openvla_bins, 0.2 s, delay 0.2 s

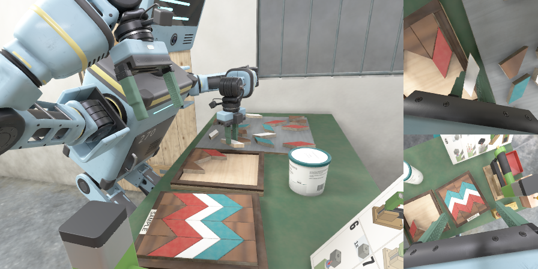R -78 -54 465, 33 93 14, -44 28 -86, 110. L 119 20 951, 6 93 37, 78 -28 57, 26. Base. Camera 444, -7 -93 -36

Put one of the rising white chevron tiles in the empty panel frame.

128 128 128 128 128 128 255 124 134 122 129 135 132 49 128 128 128
